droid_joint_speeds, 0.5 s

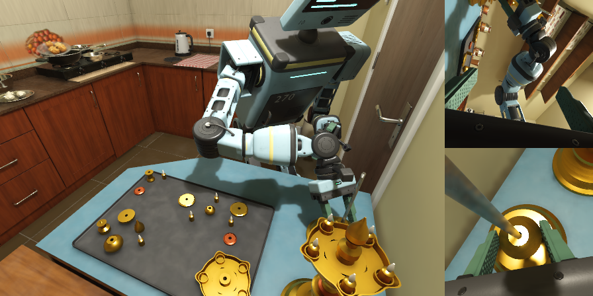R joints 95 42 -75 106 -144 77 69, 621 -207 80, 64 -4 -77, -7 -100 -1, 57. L joints 9 10 -31 130 -103 25 -154, 348 -37 122, 53 -82 21, 2 26 96, 110. Torso joints 379. Base. Camera 858 -633 578, -77 31 -56, 38 93 -1

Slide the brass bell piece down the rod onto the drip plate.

[0.00, 0.01, -0.06, -0.02, -0.03, -0.05, 0.04, 0.58, 0.00, 0.00, 0.00, 0.00, 0.01, 0.00, -0.01, 0.00, 0.001, 0.000, 0.000, 0.000]
